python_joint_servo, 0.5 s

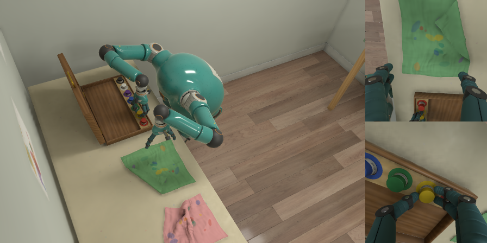R joints 144 34 -74 115 103 -87 -5, 354 82 50, 12 6 -99, -47 88 -1, 28, tips 0 -23 145, 12 23 147, -12 22 146. L joints -23 107 95 110 -62 116 41, 369 389 157, -1 0 -100, 100 -1 -1, 126, tips 0 75 145, 12 -74 147, -12 -74 147. Torso joints 242. Base. Camera 828 1258 1554, -35 -52 -78, -88 47 8
right.servo_j([2.516, 0.591, -1.295, 2.007, 1.796, -1.521, -0.087])
right.gripper.move(0.028)
right.move_thumb(0.000, -0.023, 0.145)
right.move_index(0.012, 0.023, 0.147)
right.move_middle(-0.012, 0.022, 0.146)
left.servo_j([-0.399, 1.870, 1.651, 1.924, -1.083, 2.025, 0.712])
left.gripper.move(0.126)
left.move_thumb(0.000, 0.075, 0.145)
left.move_index(0.012, -0.074, 0.147)
left.move_middle(-0.012, -0.074, 0.147)
torso.move(0.242)
base.move(0.000, 0.000, 0.000)

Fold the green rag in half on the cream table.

right.servo_j([2.602, 0.610, -1.212, 1.915, 1.916, -1.611, -0.148])
right.gripper.move(0.046)
right.move_thumb(0.000, -0.032, 0.146)
right.move_index(0.012, 0.030, 0.147)
right.move_middle(-0.012, 0.030, 0.146)
left.servo_j([-0.401, 1.869, 1.649, 1.926, -1.084, 2.022, 0.711])
torso.move(0.243)
